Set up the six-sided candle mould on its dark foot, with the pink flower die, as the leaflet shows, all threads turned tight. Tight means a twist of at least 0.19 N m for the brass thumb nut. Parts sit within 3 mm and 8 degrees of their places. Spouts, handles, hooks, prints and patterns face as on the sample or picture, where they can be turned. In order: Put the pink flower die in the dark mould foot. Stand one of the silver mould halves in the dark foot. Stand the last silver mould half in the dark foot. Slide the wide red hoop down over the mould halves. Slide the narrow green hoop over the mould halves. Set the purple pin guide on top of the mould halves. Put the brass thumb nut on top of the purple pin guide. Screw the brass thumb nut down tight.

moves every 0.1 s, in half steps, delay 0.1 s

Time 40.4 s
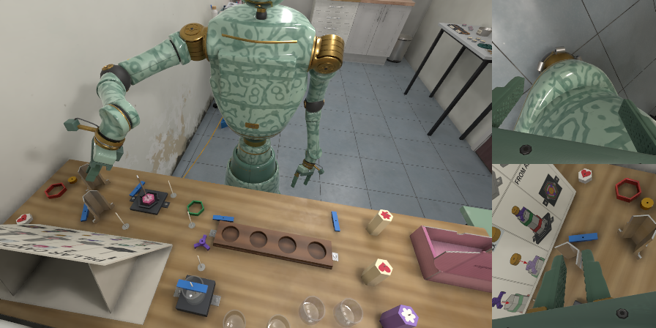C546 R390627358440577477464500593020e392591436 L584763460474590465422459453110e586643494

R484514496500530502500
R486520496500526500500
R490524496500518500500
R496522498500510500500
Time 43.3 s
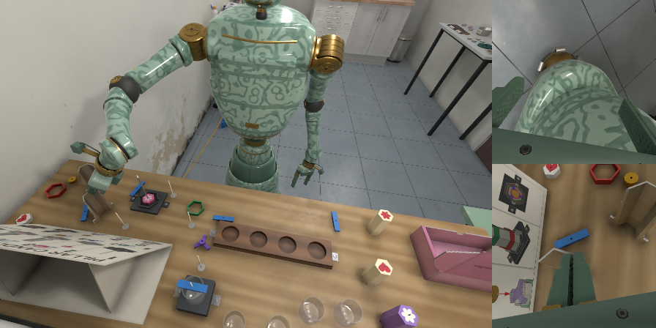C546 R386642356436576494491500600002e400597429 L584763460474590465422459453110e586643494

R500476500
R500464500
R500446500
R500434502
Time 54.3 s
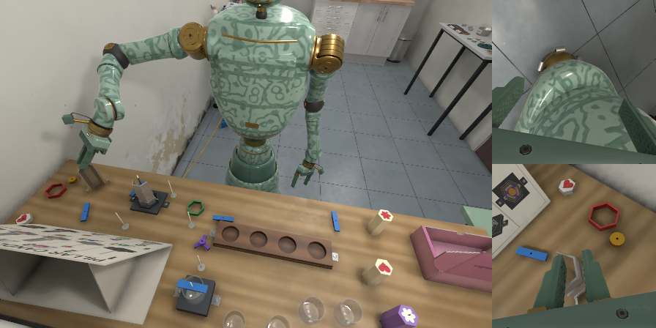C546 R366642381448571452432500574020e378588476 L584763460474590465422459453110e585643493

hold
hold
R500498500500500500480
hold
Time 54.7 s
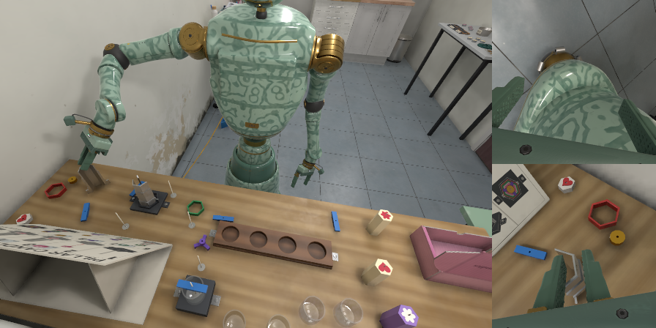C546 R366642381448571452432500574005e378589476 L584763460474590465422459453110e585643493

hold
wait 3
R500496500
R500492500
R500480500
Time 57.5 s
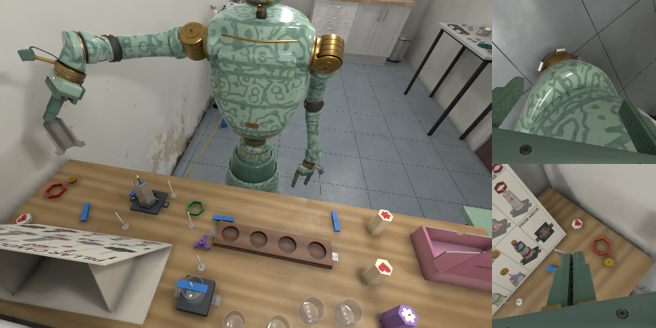C546 R365595381448571452432500573002e377580473 L584763460474590465422459453110e585643493

B500511500
B500520500
B500528500
B500535500
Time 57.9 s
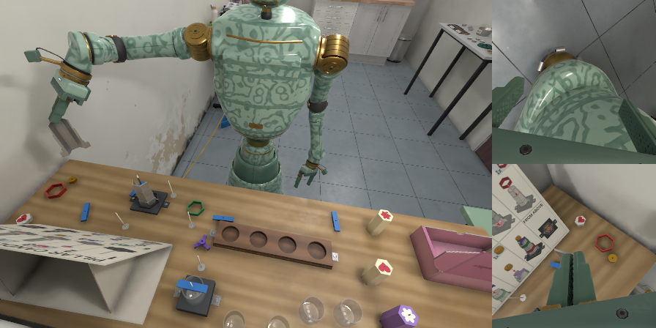C546 R371595380448571452432500573002e381580472 L590763459474590465422459453110e590643492

B500542500
B500547499
B500552499
B500555500
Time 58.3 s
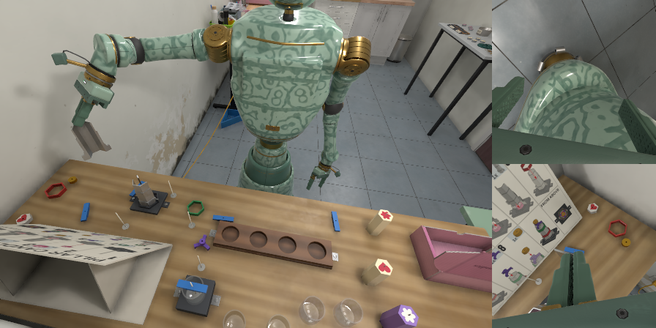C546 R390595377448571453432500574002e399580469 L608763455474590465422459453110e607643489

B499558500
B499559500
B500558500
B500557500
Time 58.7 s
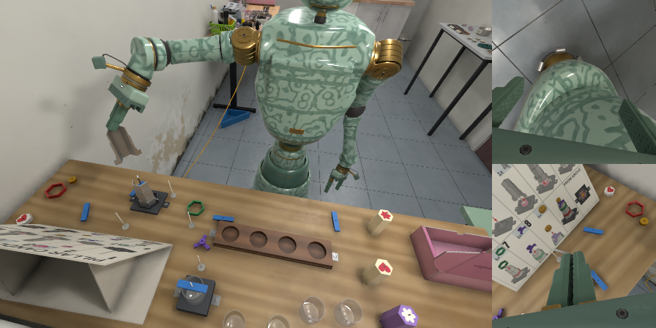C546 R418595372448571452432500574002e429580464 L636763451474590465422459453110e638643484

B500555499
B500551499
B500547500
B500540500
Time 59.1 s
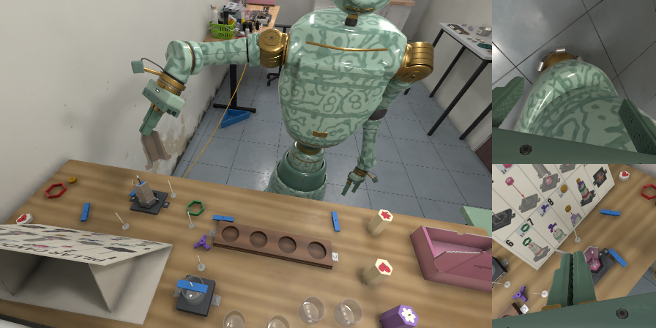C546 R438595369448571453432499574002e447580461 L656763447474590465422459453110e656643480

B500534500
B500526500
B500518500
B500510500
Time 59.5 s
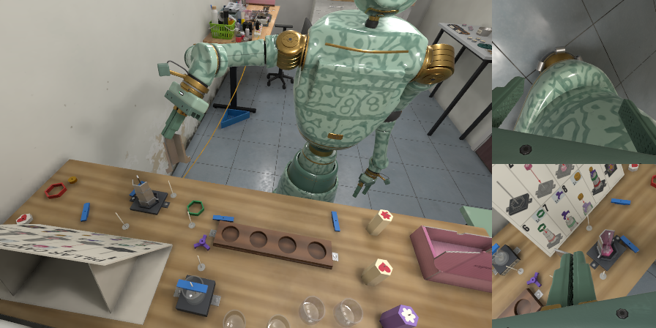C546 R452595366448571453432499574002e462580458 L670763444474590465422459453110e670643478

hold
hold
hold
hold
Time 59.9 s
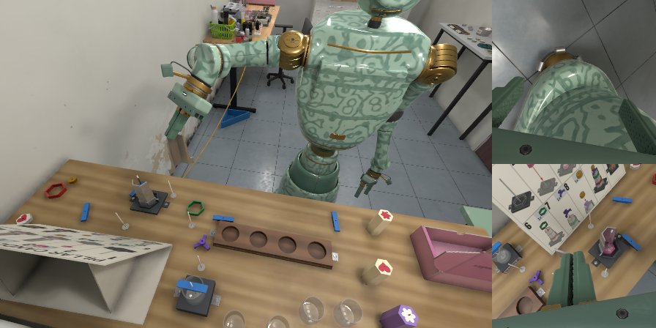C546 R452595366448571453432500574002e464580458 L671763444474590465422459453110e673643477

hold
R496498502500504500500
R490500504500508500500
R484500506500514500500
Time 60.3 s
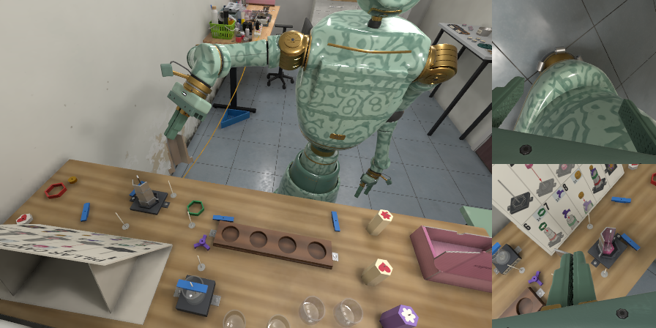C546 R452595366447571454434500575002e464580458 L671763444474590465422459453110e673643477

R476500509500520500500
R466502511500526500500
R460504515500532500500
R458504517500536500500
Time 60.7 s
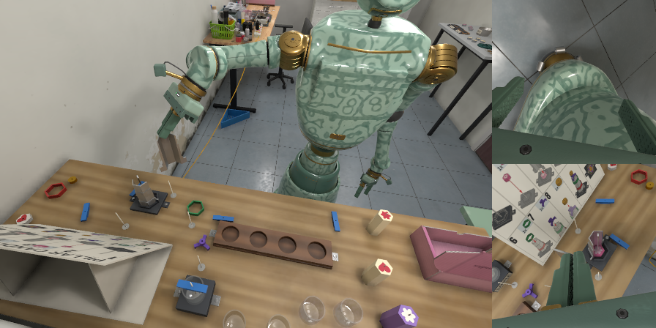C546 R445596368439571465450500586002e465581454 L671763444474590465422459453110e673643477

R456504517500538502500
R456504517500538502500
R456506515500538500500
R456506517500538500500
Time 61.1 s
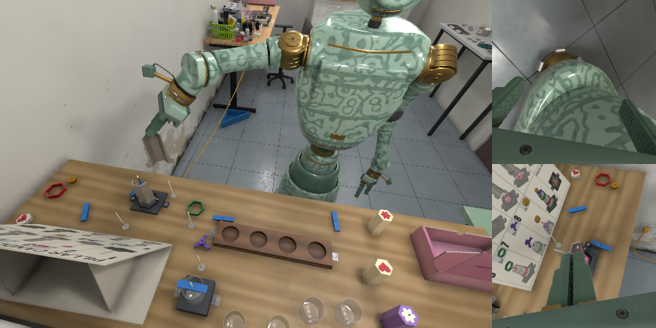C546 R436597371432571481473499596002e466583450 L671763444474590465422459453110e673643477

R458508517500536500500
R460508517500536502500
R462512517500536502500
R468520515500530500500
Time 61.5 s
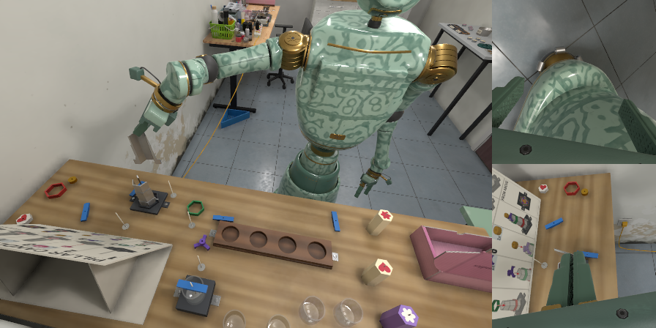C546 R427599375429571501501499600002e467584444 L671763444474590465422459453110e673643477

R474530511500524500500
R482542508500516502500
R488554504500510502500
R494564502
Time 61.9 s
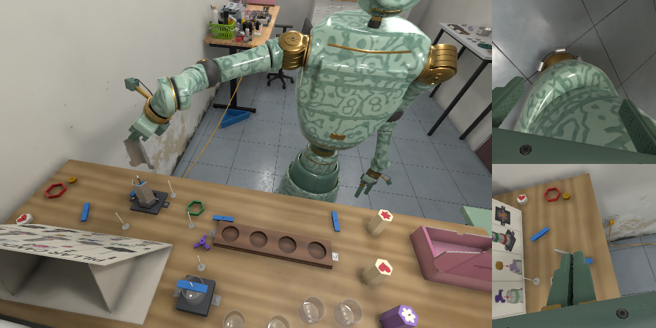C546 R421608377430570513518499598002e469587440 L671763444474590465422459453110e673643477

R500568502
R502570502
R500566502
R500556500
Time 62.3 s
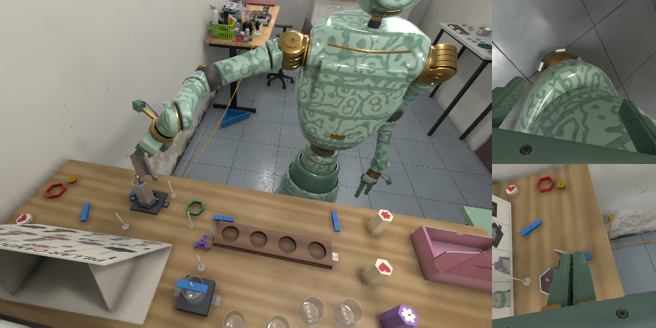C546 R421624377430570513518499598002e469591441 L671763444474590465422459453110e673643477

R502544500
R502528500
R502516500
R502506500
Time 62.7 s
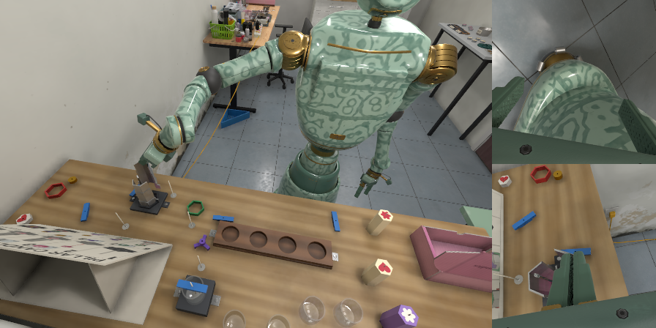C546 R421631377430570513518499598002e470593442 L671763444474590465422459453110e673643477

hold
hold
R498500496
R498504488500502498500
R495508478
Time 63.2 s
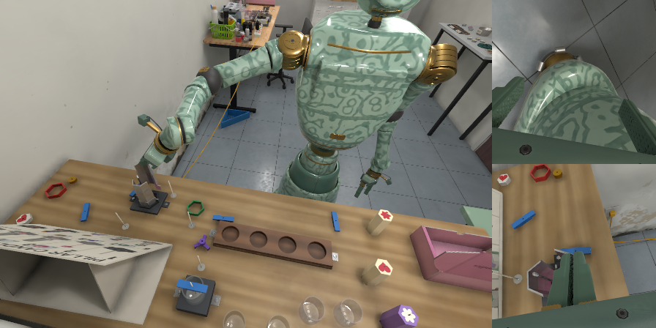C546 R421632377430570513518499598002e470594440 L671763444474590465422459453110e673643477

R493510472
R495514474
R498514480
R498516490
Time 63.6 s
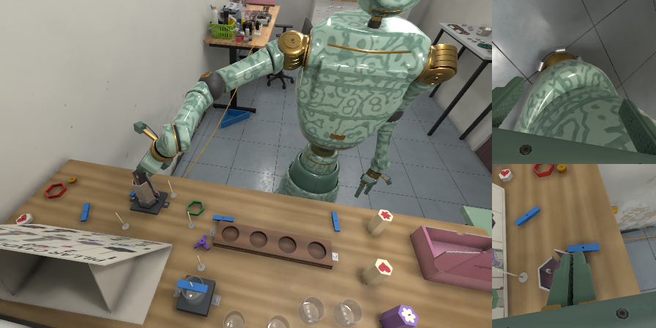C546 R420634372431571514519499598002e473595435 L671763444474590465422459453110e673643477

R500516496
R500516500
R502514500
R502510500
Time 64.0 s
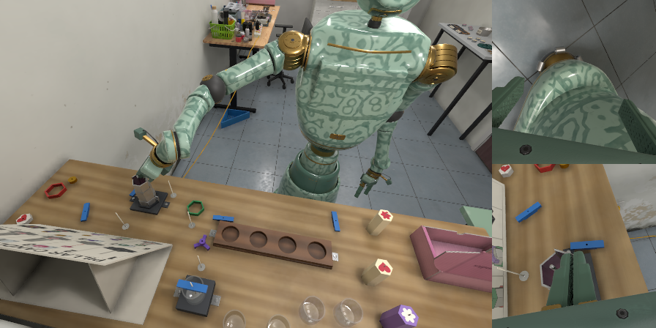C546 R419638370431571514519499598002e474597433 L671763444474590465422459453110e673643477

R500506500
R500502500
hold
hold
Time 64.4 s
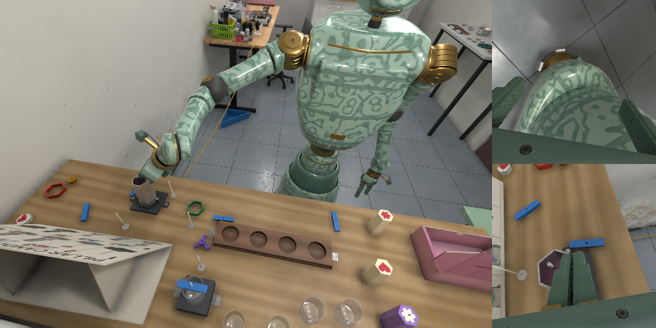C546 R420639370431571514519499598002e474597433 L671763444474590465422459453110e673643477

R500500500500500498510
R500500500500500498507
hold
hold
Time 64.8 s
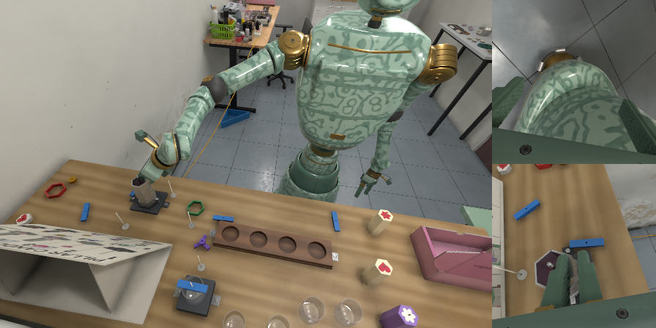C546 R420639370431571514519499598008e474597433 L671763444474590465422459453110e673643477

hold
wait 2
R500496500
R500492500
R500486500
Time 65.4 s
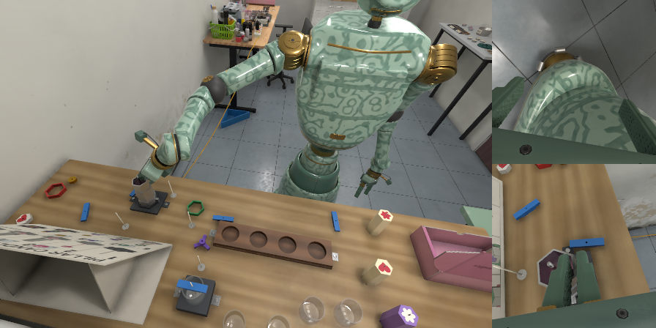C546 R420639370431571514519499598008e474597433 L671763444474590465422459453110e673643477

R500480500
R500470502
R500460502
R500450502
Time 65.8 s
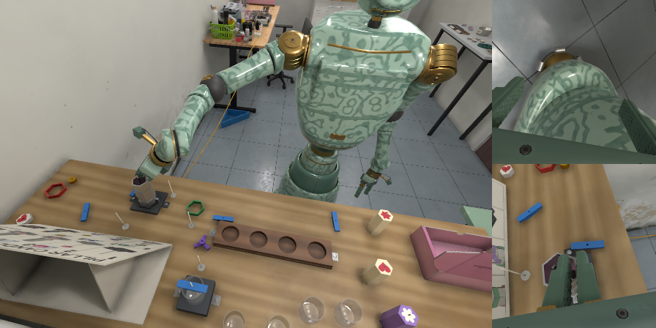C546 R420635370431571514519499598008e474596433 L671763444474590465422459453110e673643477

R500448500
R500452500
R500460500
R500472500
